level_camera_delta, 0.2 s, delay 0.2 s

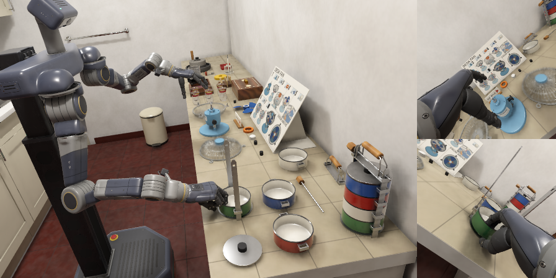R -47 648 775, 38 92 14, 89 -40 22, 16, tips 15 32 124, 23 62 125, 6 62 125, -10 40 66, -21 39 59. L -118 440 1368, 34 94 -3, -94 34 8, 96, tips 15 12 123, 23 -106 124, 6 -106 125, -10 -40 66, -21 -39 60. Base. Camera 1471, -5 46 89, 99 12 0

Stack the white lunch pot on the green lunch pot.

R502418501500500500514t500493500i501507500m500507500r500500499l500500500 L500500500t500500500i499500500m500500500r500500500l500500501
